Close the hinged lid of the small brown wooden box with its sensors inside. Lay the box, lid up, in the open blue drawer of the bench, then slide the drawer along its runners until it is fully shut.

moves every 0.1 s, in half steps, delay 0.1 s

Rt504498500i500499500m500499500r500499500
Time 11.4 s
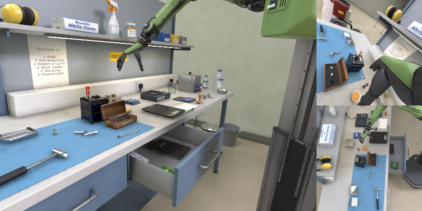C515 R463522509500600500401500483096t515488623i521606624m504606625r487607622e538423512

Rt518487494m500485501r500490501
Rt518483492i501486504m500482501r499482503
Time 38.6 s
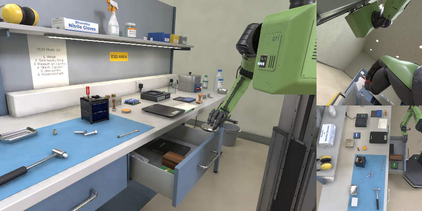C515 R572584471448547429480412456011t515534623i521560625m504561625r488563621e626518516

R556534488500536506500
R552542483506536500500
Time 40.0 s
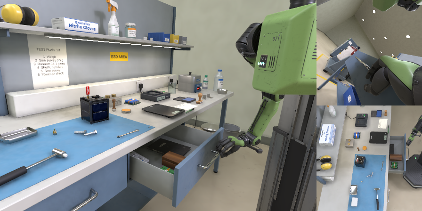C515 R583620473427564476448425459015t515532624i521562625m504562625r490561620e641539487

R427504549497490503500r498503502
R413506561496490501500
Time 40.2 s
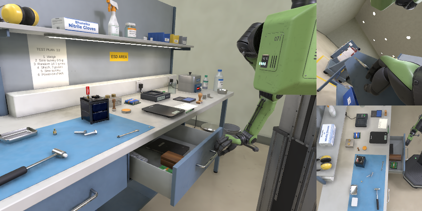C515 R578620476427563473450425457015t515532624i521562625m504562625r490559620e636540491

R409506563497492500500r497506503
R411506561499496499500r497506503
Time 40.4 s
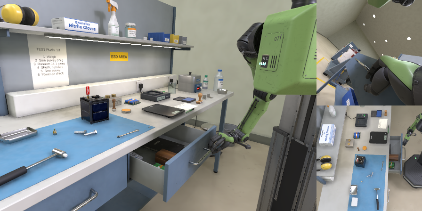C515 R570620482428562470452424457015t515532624i521562625m504562625r490559620e630542495

R411506558r496507503
R411504558500500497500r496507503
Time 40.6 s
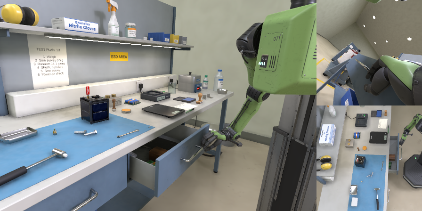C515 R563620488428562469453423456015t515532624i521562625m504562625r490560620e623544497

R406504560499502496500
R408504558500506494500r495508503
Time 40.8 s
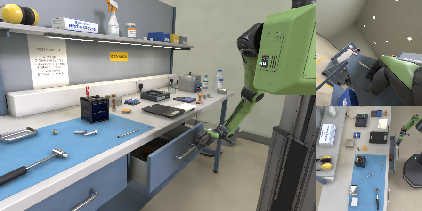C515 R555620493428562469453424456015t515532624i521562625m504562625r489560620e617546499

R420502551501506496500
R437500539501506496500r495507503
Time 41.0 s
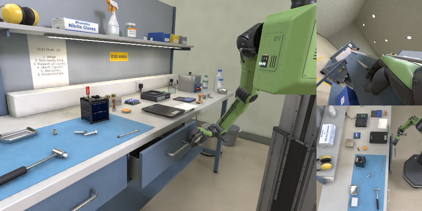C515 R547620499428563471451424457015t515532624i521562625m504562625r488561621e612547501

R459500522r495507503
R478502512r495508503
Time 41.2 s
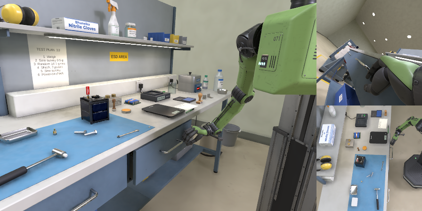C515 R542620502428564472450425457015t515532624i521562625m504562625r487561621e609547501

Rr496508503
hold
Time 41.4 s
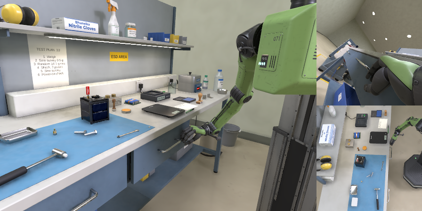C515 R541620502428564472450425457015t515532624i521562625m504562625r487562621e609547501

Rr497508503
R483500509
R479500510497502497500
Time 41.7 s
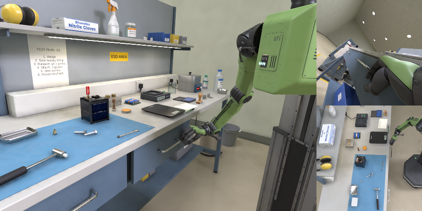C515 R542621503428564473450425457015t515532624i521562625m504562625r487562622e609548501

R476500510r497508503
R476500510
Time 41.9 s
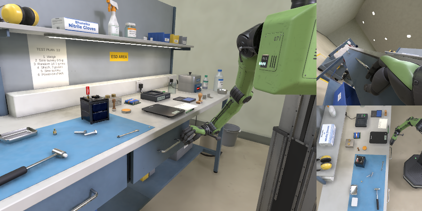C515 R541620503428564473449425458015t515532624i521562625m504562625r487562622e608548501

R478500512500502497500
R476500513r497509502
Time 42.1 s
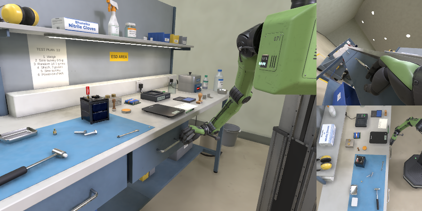C515 R540620504428564473449425459015t515532624i521562625m504562625r487562622e607548501

R475500512500502497500
R475500512
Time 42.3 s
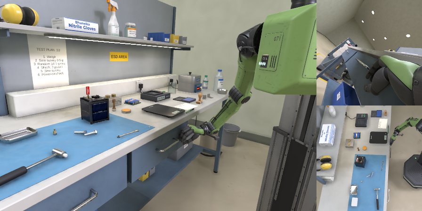C515 R539620504428564473449425459015t515531624i521562625m504562625r488562622e607548501

R472500515
R497504503499500499500
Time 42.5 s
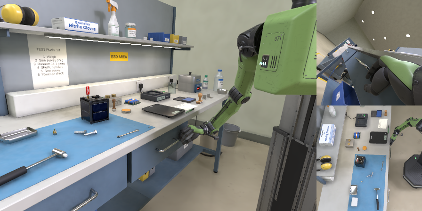C515 R539620505427564474449425459015t515531624i521562625m504562625r489561621e606548501

Rr496511503
Rr495509502
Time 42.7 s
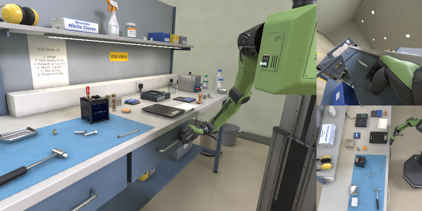C515 R539621504427563474449424459015t515531624i521562625m504562625r487564622e607549501

Rr496507502
R490498502r496506502
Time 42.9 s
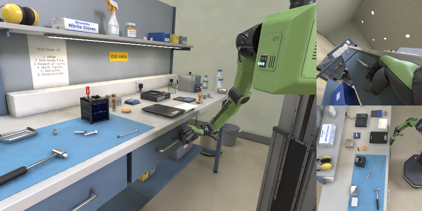C515 R539621504427563473449424459015t515531624i521562625m504562625r487565622e607549501

Rr497506502
R504500496500498500500t500491500i500510500m500510500r496514501
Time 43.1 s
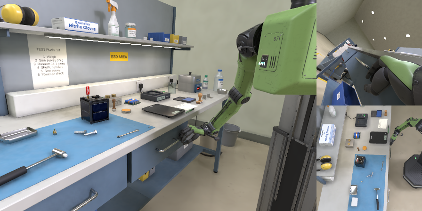C515 R539621504428564473449424459015t515531624i521562625m504562625r487564622e607549501

R525500480500496500500t500482500i500518500m500516500r495523500
R550500462499494501500t500475500i500525500m500519500r496530498
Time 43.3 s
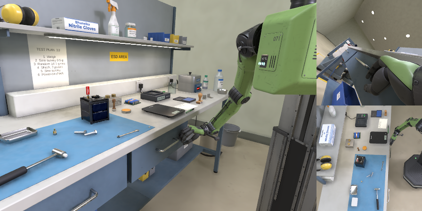C515 R540621504428563473449425458018t515530624i521563625m504563625r486567623e607548501

R570500451499494501500t500473500i500527500m500522501r502521499
R568498452499496501500t500475500i500525500m500529500r503521499
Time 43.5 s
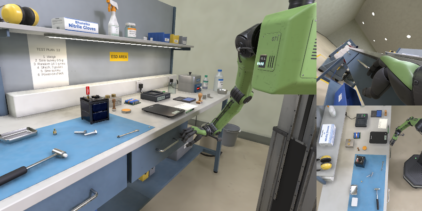C515 R546621499428563471451424457054t515512624i521582625m504579625r482590622e614547499

R553498462499496501500t500481499i500518499m500524500r505511500
R532498475t500489498i500510498r503508500
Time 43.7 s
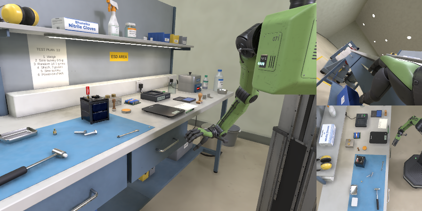C515 R554621494428562470452424457088t515495625i522600626m504597626r485602622e619546498

R514498491r502503500
hold
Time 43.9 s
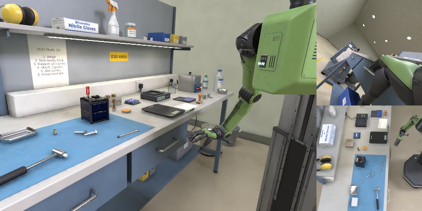C515 R556621492428562469452423457096t515489623i522604625m504606625r487606622e620545498

R500500500
hold
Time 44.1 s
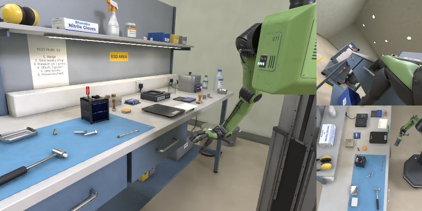C515 R556621492428562469452423457096t515488623i521603625m504606625r487607622e620545498

hold
hold
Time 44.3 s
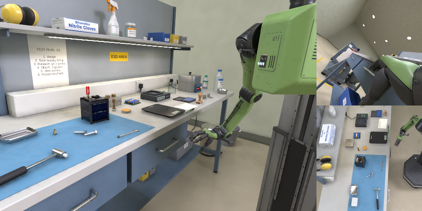C515 R556621492428562469452423457096t515488623i521603625m504606625r487607622e620545498

hold
hold
